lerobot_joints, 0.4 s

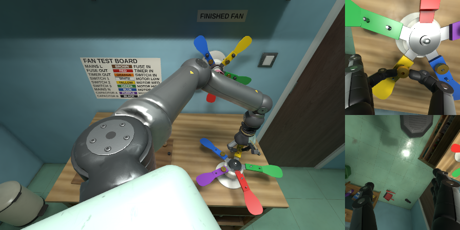R joints -38 143 48 102 -76 37 54, 522 -270 453, 0 0 -100, 0 100 0, 126, tips 0 -75 145, 23 74 147, 0 74 147, -23 74 147. L joints 90 42 -115 78 -63 4 103, 594 328 124, 3 -1 -100, -91 40 -4, 20, tips 0 21 129, 23 -92 138, 0 -17 130, -23 -88 141. Torso joints 871. Base. Head 64 42. Camera 93 75 784, 32 66 -67, 90 -44 0
{"right_j1.pos": -37.9, "right_j2.pos": 143.1, "right_j3.pos": 47.9, "right_j4.pos": 101.9, "right_j5.pos": -76.2, "right_j6.pos": 37.2, "right_j7.pos": 54.3, "right_grip.pos": 100, "right_thumb_x.pos": 0.0, "right_thumb_y.pos": -75.3, "right_thumb_z.pos": 145.1, "right_index_x.pos": 23.0, "right_index_y.pos": 73.6, "right_index_z.pos": 146.7, "right_middle_x.pos": 0.0, "right_middle_y.pos": 73.6, "right_middle_z.pos": 146.7, "right_ring_x.pos": -23.0, "right_ring_y.pos": 73.6, "right_ring_z.pos": 146.7, "left_j1.pos": 89.7, "left_j2.pos": 42.0, "left_j3.pos": -115.3, "left_j4.pos": 77.9, "left_j5.pos": -62.8, "left_j6.pos": 4.3, "left_j7.pos": 103.4, "left_grip.pos": 16, "left_thumb_x.pos": 0.0, "left_thumb_y.pos": 20.7, "left_thumb_z.pos": 128.6, "left_index_x.pos": 23.0, "left_index_y.pos": -91.6, "left_index_z.pos": 138.3, "left_middle_x.pos": 0.0, "left_middle_y.pos": -16.6, "left_middle_z.pos": 130.2, "left_ring_x.pos": -23.0, "left_ring_y.pos": -88.1, "left_ring_z.pos": 140.6, "t1.pos": 871.3, "forward.pos": 0.0, "left.pos": 0.0, "turn_left.pos": 0.0, "pan.pos": 63.8, "tilt.pos": 42.3}

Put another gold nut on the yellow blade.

{"right_j1.pos": -37.9, "right_j2.pos": 143.1, "right_j3.pos": 47.9, "right_j4.pos": 101.9, "right_j5.pos": -76.1, "right_j6.pos": 37.1, "right_j7.pos": 54.3, "right_grip.pos": 100, "right_thumb_x.pos": 0.0, "right_thumb_y.pos": -75.3, "right_thumb_z.pos": 145.1, "right_index_x.pos": 23.0, "right_index_y.pos": 73.6, "right_index_z.pos": 146.8, "right_middle_x.pos": 0.0, "right_middle_y.pos": 73.6, "right_middle_z.pos": 146.8, "right_ring_x.pos": -23.0, "right_ring_y.pos": 73.6, "right_ring_z.pos": 146.8, "left_j1.pos": 89.8, "left_j2.pos": 41.2, "left_j3.pos": -117.5, "left_j4.pos": 77.3, "left_j5.pos": -60.6, "left_j6.pos": 4.9, "left_j7.pos": 103.8, "left_grip.pos": 4, "left_thumb_x.pos": 0.0, "left_thumb_y.pos": 17.8, "left_thumb_z.pos": 127.4, "left_index_x.pos": 23.0, "left_index_y.pos": -90.6, "left_index_z.pos": 139.3, "left_middle_x.pos": 0.0, "left_middle_y.pos": -12.4, "left_middle_z.pos": 128.5, "left_ring_x.pos": -23.0, "left_ring_y.pos": -90.6, "left_ring_z.pos": 138.8, "t1.pos": 872.1, "forward.pos": 0.0, "left.pos": 0.0, "turn_left.pos": 0.0, "pan.pos": 63.8, "tilt.pos": 42.3}
